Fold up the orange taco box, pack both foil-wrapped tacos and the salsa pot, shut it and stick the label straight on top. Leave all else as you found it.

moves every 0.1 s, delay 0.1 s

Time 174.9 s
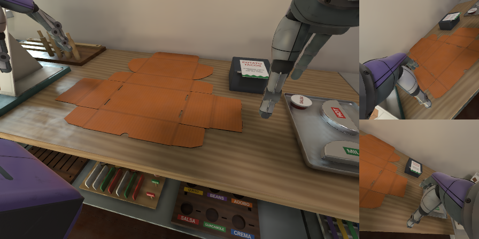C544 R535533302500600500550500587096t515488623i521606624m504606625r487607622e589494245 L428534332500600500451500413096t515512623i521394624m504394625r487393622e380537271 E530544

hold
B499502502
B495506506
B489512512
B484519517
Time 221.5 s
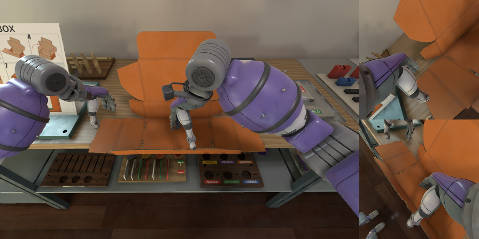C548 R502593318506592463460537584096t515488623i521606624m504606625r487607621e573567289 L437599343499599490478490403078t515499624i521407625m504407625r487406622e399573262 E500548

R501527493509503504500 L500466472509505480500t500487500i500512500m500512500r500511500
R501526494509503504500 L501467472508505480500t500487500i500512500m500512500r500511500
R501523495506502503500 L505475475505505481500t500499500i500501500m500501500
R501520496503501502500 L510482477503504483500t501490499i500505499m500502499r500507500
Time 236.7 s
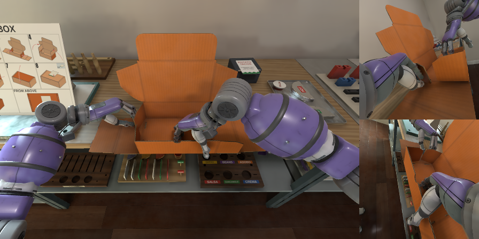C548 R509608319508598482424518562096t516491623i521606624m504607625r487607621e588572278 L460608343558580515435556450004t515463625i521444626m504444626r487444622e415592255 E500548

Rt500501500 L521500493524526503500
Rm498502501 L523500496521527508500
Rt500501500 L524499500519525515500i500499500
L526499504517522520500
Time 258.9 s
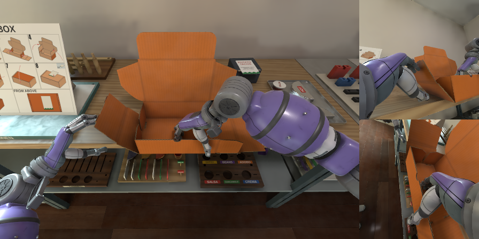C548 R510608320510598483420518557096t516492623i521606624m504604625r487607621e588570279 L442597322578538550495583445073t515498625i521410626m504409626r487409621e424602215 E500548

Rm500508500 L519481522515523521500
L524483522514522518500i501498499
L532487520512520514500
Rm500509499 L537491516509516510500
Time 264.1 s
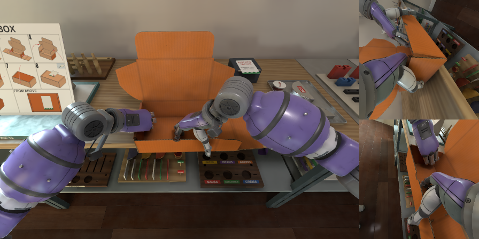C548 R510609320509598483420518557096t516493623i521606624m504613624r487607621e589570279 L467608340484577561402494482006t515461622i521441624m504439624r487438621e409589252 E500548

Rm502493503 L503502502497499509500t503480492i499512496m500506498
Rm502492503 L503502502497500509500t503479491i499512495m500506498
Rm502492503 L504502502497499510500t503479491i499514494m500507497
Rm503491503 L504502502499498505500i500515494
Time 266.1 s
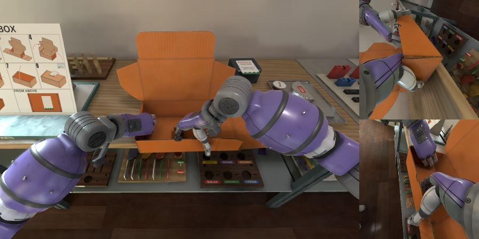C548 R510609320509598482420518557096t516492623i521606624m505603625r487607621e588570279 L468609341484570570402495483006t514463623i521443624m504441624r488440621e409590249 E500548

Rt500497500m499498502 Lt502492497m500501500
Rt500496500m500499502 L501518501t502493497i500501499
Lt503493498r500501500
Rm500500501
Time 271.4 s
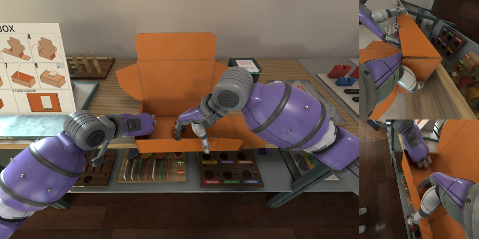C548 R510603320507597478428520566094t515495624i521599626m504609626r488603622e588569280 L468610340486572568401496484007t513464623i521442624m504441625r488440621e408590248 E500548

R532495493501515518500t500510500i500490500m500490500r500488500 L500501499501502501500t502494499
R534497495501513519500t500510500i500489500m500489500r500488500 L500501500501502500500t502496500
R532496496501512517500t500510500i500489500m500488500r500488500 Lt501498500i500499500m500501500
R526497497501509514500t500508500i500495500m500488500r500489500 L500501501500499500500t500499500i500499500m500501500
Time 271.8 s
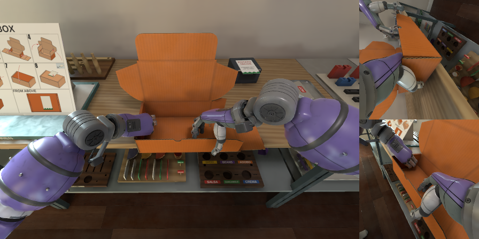C548 R520600317479596480441504581062t515511624i521584626m504591626r488587621e604569264 L468609340487572568401495486007t514464623i521442624m504441625r488440621e407589249 E500548

R520498498501507511500t500502500i500495500m500489500r500495500 L500502501500498500500t500500499m500499500r500499500e506505498
R517499498501506510500t500502500m500495500r500496500 L500501502500498500500t500501500i500499500m500499500r500498500
R518498498501505510500t500498500i500499500m500499500 L499501502499498500500t500502500i500498500m500498500r500498500
R518499497500505510500t500508499i500494499m500498499 L500500503495498499500t500503500i500497500m500497500r500497500
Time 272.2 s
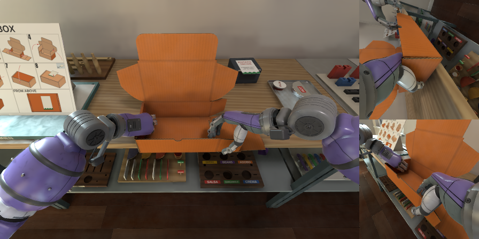C548 R528598316462591485450493587045t515517624i521577626m504578626r488578622e614565250 L468610340486572568401496485009t514465623i521441624m504440625r488439621e409590249 E500548

R518498498500505510500t500501500i500499500m500497500 L501498502492499498500t500507500i500494500m500493500r500494500
R517498498501505510500t500507499i500496499m500497499 L501496502489499497500t501515500i500488501m500487500r500489500
R516498498501505509500t500497500i500502500m500499500 L500496502487499497500t502522500i500484501m500484500r500484500
R511500498501503506500t500498500 L500495502487500496500t501520501i500481501m500483500r500484500
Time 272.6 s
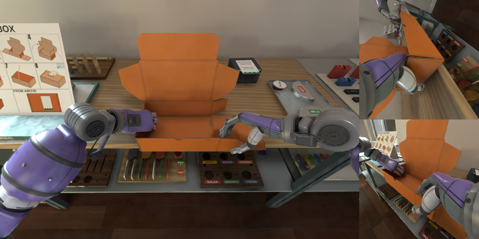C548 R536596315446584490459485590038t515521624i521573625m504575625r488576622e619558241 L468609341487579560401497483024t514472623i521434625m504432625r488432621e410589253 E500548

L501495502487500496500m500488500r500487500
L501496502489499497500
L501494501489499497500t500499500i500501500m500501500r500499500
L501484496489499498500t500503500i500496500m500497500r500496500
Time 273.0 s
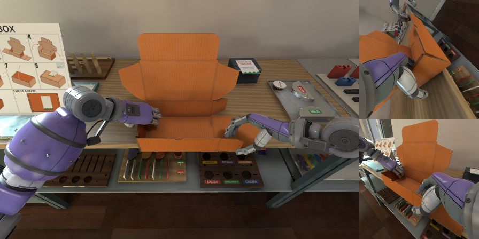C548 R538596315441581492463482591041t515519624i521575625m504575625r488576622e621556238 L469607341491589544401499483062t515492624i521415626m504415625r488415622e411586260 E500548

L503471492489498500500t500508500i500491500m500492500r500492500
R500500500 L506460487491498502500m500491500
R500500500 L512456485494497504500
L529470490499498505500
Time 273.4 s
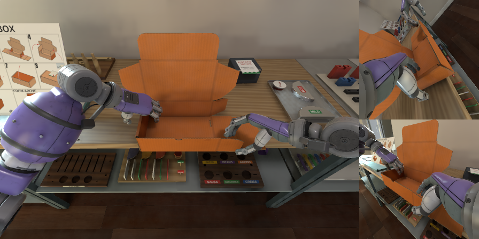C548 R538596315442581492463482591041t515519624i521575625m504575625r488576622e621556238 L470597337491595531402497481074t514498624i521408626m504409625r488408622e412581267 E500548

L544491499505498505500r500499500
L538517507512499501500
L521536511517500497500
L504545511517501494500
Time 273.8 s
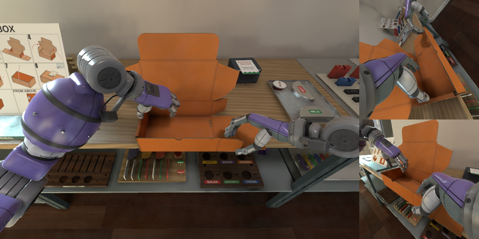C548 R538596315442581492463482591041t515519624i521575625m504575625r488576622e621556238 L484591336485592536403493477078t514500624i521407626m504407625r488406622e420581274 E500548

L495546510516501494500
L495536507511500496500
L498526503507500499500
L501520500505500500500
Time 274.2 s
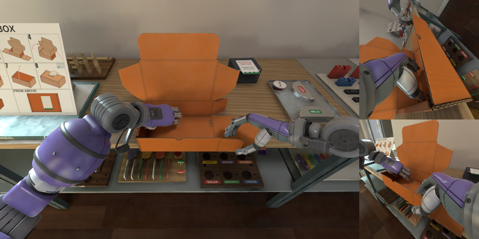C548 R538596315442581492463482591041t515519624i521575625m504575625r488576622e621556238 L485608341491584554403504478078t514500624i521407626m504407625r488406622e417590261 E500548

L501518499
L500514500501500500500t502499500
L499513501t504498501
R500501502499501500500 Lt506498501
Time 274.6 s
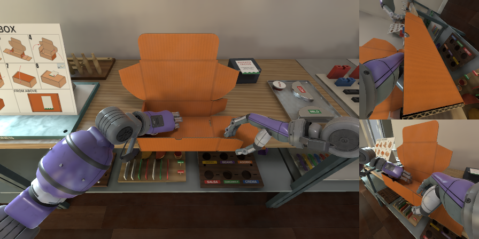C548 R538596315442581492463482591041t515519624i521575625m504575625r488576622e621556239 L485612342491580559403506478079t511501624i519408626m504407625r488406622e418592258 E500548

Lt508497501
R500500502500500500500 L498512502498500501500t509497501
Lt510496501i504498499
Lt511496501i504498499
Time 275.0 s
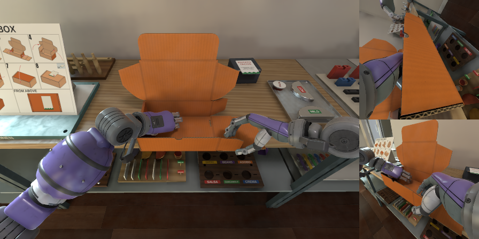C548 R538596315442581492463482591041t515519624i521575625m504575625r488576622e621556239 L485612342491580560403506478079t510501624i518408626m504407625r488406622e418592257 E500548

R500501501 Lt512496501i505498500
Lt512496501
R501506504500501498500 Lt513495501i505498501
R505516509500502495500 Lt513495501i506498500
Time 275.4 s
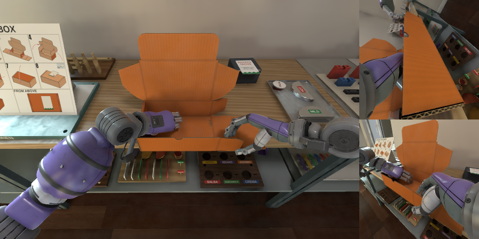C548 R538596315442581492463482591041t515519624i521575625m504575625r488576622e621556239 L485612342491579560403505478079t511501624i519407625m504407625r488406622e418592258 E500548

R507523514500503492500 Lt514495501i506498500
R508524518500504491500 Lt514495501
R506518523500505493500 Lt514495501
R503509527500506495500 Lt515494501
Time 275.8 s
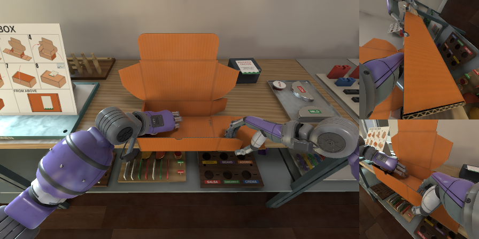C548 R541604320449586495465485593041t515519624i521575625m504575625r488576622e619561241 L485612342491579560403505478079t512501624i521407625m504407625r488406622e418592258 E500548

R500503531499507496500
R495501531497509496500 Lt515494501i505499501
R489501529495510495500 Lt515494501
R483501527495511494500 Lt516494501
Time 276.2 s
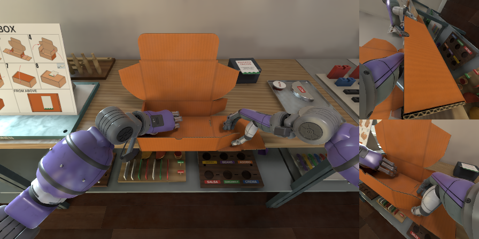C548 R541607332455589497474490596043t516517624i521575625m504575625r488576622e613568249 L485612342490579560403505478079t513501624i521407625m504407625r488406622e418592258 E500548

R477501522496511492500t499502500
R472502515496509490500e473512530 Lt516493501
R469501507498507490500 Lt510496501i502498500
R469502500499505491500t501503500 Lt504493501i500501500m500502500
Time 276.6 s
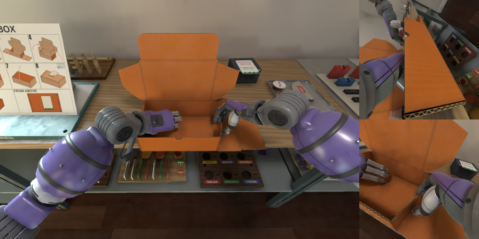C548 R532607340464593497488498599043t514517624i521575625m504575625r488576622e602575261 L485611342491579560403505478079t514501624i521407626m504407625r488406622e418592258 E500548

R470503493500503493500 Lt502489501i500504500m500503500
R474503489501501494500
R478503486500499496500
R481503485500498497500t502500500
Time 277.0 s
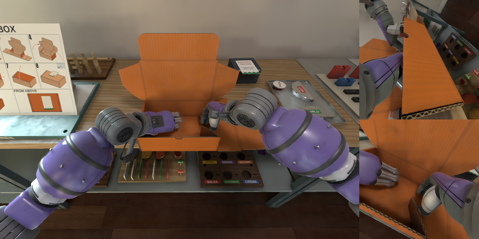C548 R522608338474596499493500600040t514520624i521575625m504575625r488576622e592579268 L485612342491580560403505478077t510500624i518407625m504409625r488406622e418592257 E500548

R488503490t501505500i500495500m500495500r500495500 Lt506493501i502502501m500499500
R498502499 Lt506495501
R512500510499500502500i500495500m500495500r500495500 Lt506497500i503501500m500498500
R528498521499501505500t500503500i500495500m500495500r500495500
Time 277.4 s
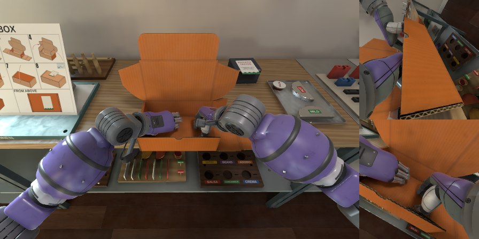C548 R516609333477597498491500600033t515524624i521571625m504571625r488572622e590581268 L485612342491580560403506478075t509499624i518408626m504409625r488406622e418592257 E500548

R539497523499500507500t500503500i500495500m500495500r500495500 Lt506496501
R546495519499498510500t500503500i500495500m500495500r500495500 Lt506496501
R550493515499495511500t500504500i500495500m500495500r500495500 Lt506497501
R555489514499494512500t500504500i500495500m500495500r500495500 Lt506498501
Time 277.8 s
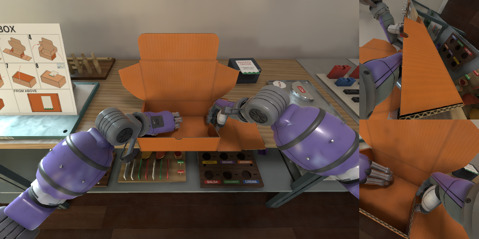C548 R530607341468595497490500600023t515527624i521565625m504566625r488566622e598576264 L485612342491580560403506478077t509499624i518408625m504408625r488406622e418592257 E500548

R553488518499493511500t500504500i500495500m500495500r500495500 Li503500501
R546489524500494509500t500504500i500495500m500495500r500495500
R531494535501495505500t500504500i500495500m500495500r500495500 Lt506498501
R516500547502497502500t499504500r500496500 Lt506499501m500499500
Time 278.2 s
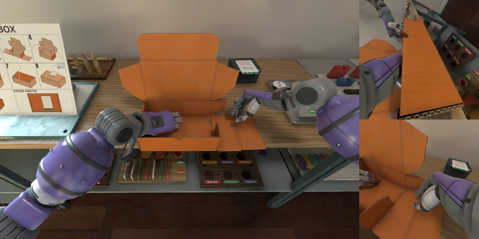C548 R551602348454589492481499598013t516532624i521559625m504560625r488560622e607568260 L485612342492580560403506478077t509500624i518408625m504408625r488406622e417592257 E500548

R502505553503499499500t499504500
R493507552504499498500t500503499i500497499
R484508543504498498500t501511496i499493497m500496498 Lt506498501
R475509532504496500500t500502500i500499500m500499500 Lt506495501i503501500m500501500
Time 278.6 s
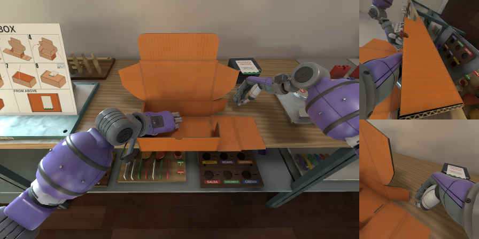C548 R554602368453588494478495597005t515536624i521556625m504556625r488556622e595568275 L485612342492580560403506478077t509500624i518408625m504407625r488406622e418592257 E500548

R469510518503495502500t501507498i500497499m500498499 Lt506493501i503502500m500502500
R465510507502494503500t501506498i500497499e481503511
R471508498501494503500t500497501i500503501m500502501e490504504 Lt506494501m500501500
R481506492499495503500i500503501m500502501e498506498 Lt506496501i503502501
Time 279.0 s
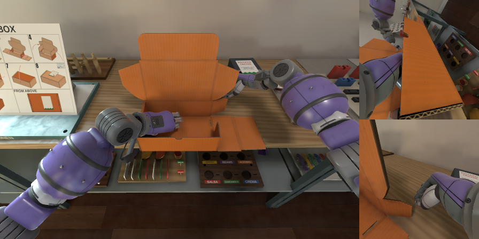C548 R542606376451587494472490595000t515542622i521553624m504554624r488556622e584568283 L485612342491580560403506478076t509499624i518407625m504408625r488406622e418592257 E500548

R495505485498496503500 Lt506497501i503501501m500499500
R507502478498496502500 Lt506498501
R512501473500495502500
R512501471503492502500 Lt506498501i503500500m500499500
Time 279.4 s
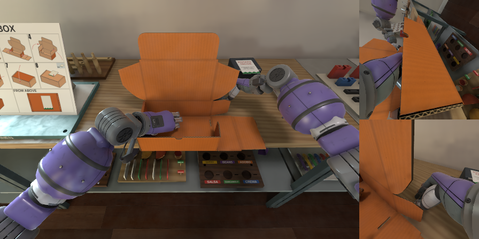C548 R538607371449585490466490594002t515538624i521556625m504556625r488556622e586570280 L485612341491580560403506478076t509499624i518408625m504408625r488406622e418592257 E500548

R508502471508489501500t500499501 Lt506499501
R504503469513486501500 Lt506498501
R499505470518485502500
R495506473524484503500
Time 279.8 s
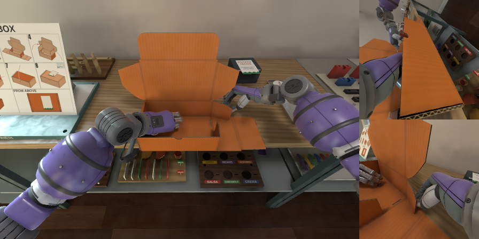C548 R542607357449586492453480586003t515538625i521556625m504556625r488556622e595575269 L485612341491580560403506478077t509500624i518408625m504407625r488406622e418592257 E500548

R491506477527483504500
R487505481528481505500
R484505484528479504500
R482505488527477502500
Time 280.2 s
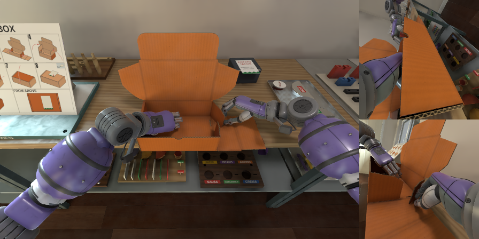C548 R539608347444582511437449558003t515538625i521556625m504556625r488556622e595583258 L485612342491580560403506478077t509500624i518408625m504407625r488406622e418592257 E500548

R481503491524476499500
R479502494521474495500
R477502497519474489500
R475501501518477483500
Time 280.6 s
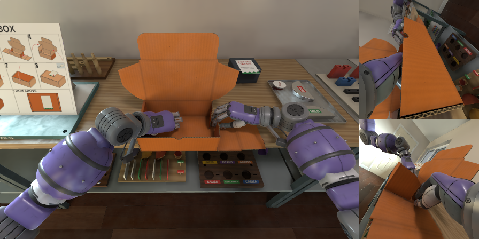C548 R532609343439577519425436519003t515538625i521555625m504555625r488556622e588587262 L485612341491580560403506478077t509500624i518408625m504407625r488406622e418592257 E500548

R474502505516482477500
R475503509512489473500e495482524
R481502511508495476500r500502500
R487500511505498483500
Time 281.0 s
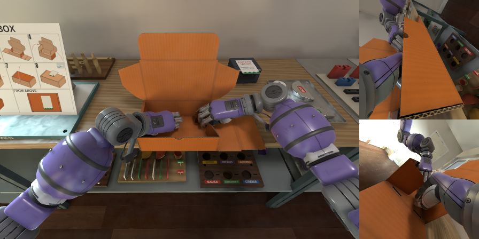C548 R521610344458588523410463479003t515538625i521556625m504556625r488555621e584581273 L485612342491580560403506478077t509499624i518408625m504407625r488406622e418592257 E500548

R493501507502500491500
Rr499501501
R504501500498501504500r499501501
R513501495494503515500
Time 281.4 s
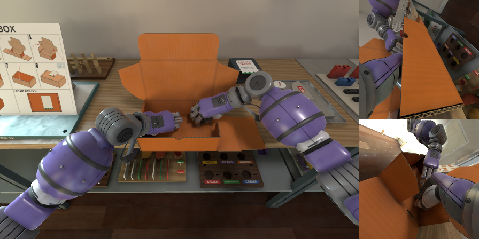C548 R518610347473592527405479476003t515538625i521556625m504556625r488556621e582578277 L485612342491580560403506478077t509499624i518408625m504407625r488406622e418592257 E500548

R522500493490507521500t500495499i500505500m500505500r500506500
R528497494486512522500t500490499i500511500m500511500r499514501
R530492499483517516500t500485500i500516500m500514500r499520500
R532489503482522508500t500482500i500517500m500517500r500522498
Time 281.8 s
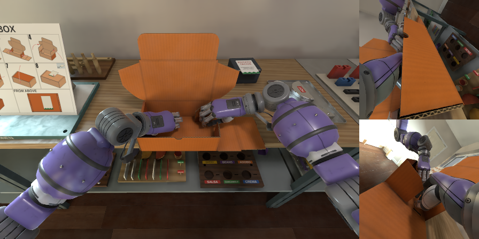C548 R525609343452586519412454489012t515534624i521560625m504560625r487563622e586582270 L485612342491580560403506478077t509499624i518408625m504407625r488406622e418592257 E500548

R537486502485524506500t500481500i500518500m500517500r501517498
R544487494490523510500t500481500i500518500m500518500r502520497e530500462
R549492484494523516500t500485500i500514500m500515500r501513500e529506448
R547496475496524521500m500509500r500505501e520512436
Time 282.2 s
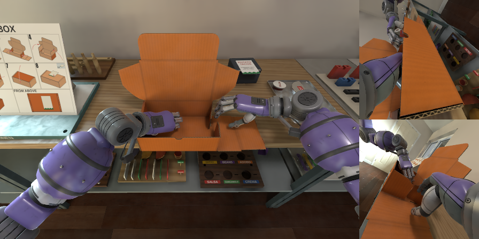C548 R541603343447583517422444528056t515512624i521583626m504582625r487588620e596582259 L485612341491580560403506478077t509499624i518408625m504407625r488406622e418592257 E500548

R540502468496524524500r500498502e508516430
R533506464495523525500t500499500
R528511460494523525500
R525512459493523525500
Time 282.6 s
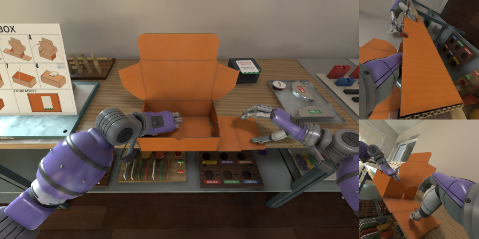C548 R558602331431564534458427554073t515503624i521590625m504590625r488592622e601588231 L485612342491580560403506478077t509500624i518408625m504407625r488406622e418592257 E500548

R522515460493522526500
R519518464492521527500
R514526470491520528500
R507534478490518529500
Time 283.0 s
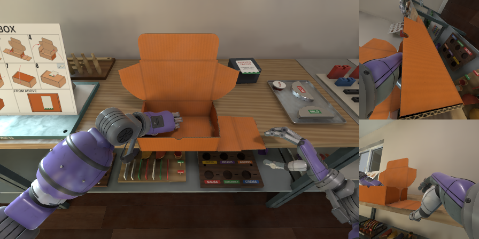C548 R568606315425542551506427568073t515503624i521591625m504590625r488592622e588594205 L485612342491580560403506478077t509499624i518408625m504407625r488406622e418592257 E500548

R501540486490517530500e447517485
R498544490489515530500e450515493
R496535495492511523500e466509498
R497518498496505511500e485503500
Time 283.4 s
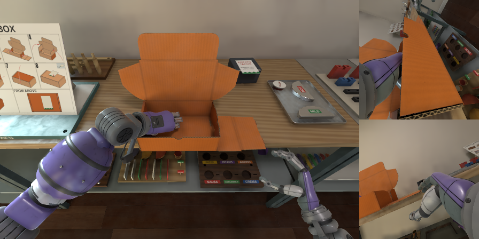C548 R570620307427518566551450570073t515503624i521591625m504590625r488592622e567600197 L485612342491580560403506478077t509499624i518408625m504407625r488406622e418592257 E500548

R499505501498501503500
hold
hold
R493501509
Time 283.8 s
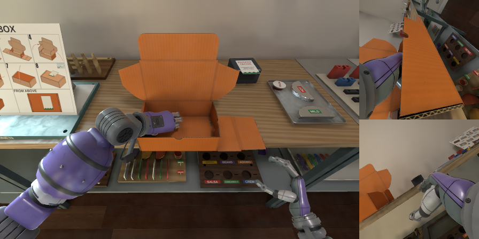C548 R569625307428513568559458569073t515503624i521591625m504590625r488592622e564601197 L485612342491580560403506478077t509499624i518408625m504407625r488406622e418592257 E500548

R486502518
R483500522
R485496519
R492488511
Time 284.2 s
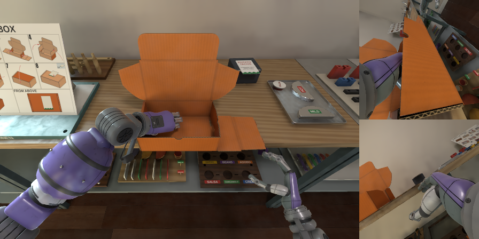C548 R564625312428514568558458570073t515503624i521591625m504590625r488592622e562603200 L485612342491580560403506478077t509499624i518408625m504407625r488406622e418592257 E500548

R497480505501500499500
R498472502504497494500
R496466504508494489500e518496498
R494465508512490482500
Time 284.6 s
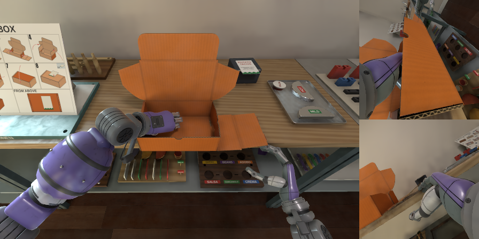C548 R562617315428514568556455569073t515503624i521590625m504590625r488592622e563603200 L485612342491580560403506478077t509499624i518408625m504407625r488406622e418592257 E500548

R492466512515487476500
R492470516515485473500
R491474519514484473500
R489476521514482475500
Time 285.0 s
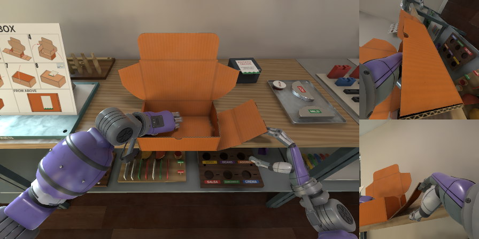C548 R559603319423526558525428565072t515503624i521590625m504590625r488592622e575601206 L485612342491580560403506478077t509499624i518408625m504407625r488406622e418592257 E500548

R487477524515480475500i501501500e537488546
R486480525515479477500i501502500
R484482526514478479500
R478483525513478482500
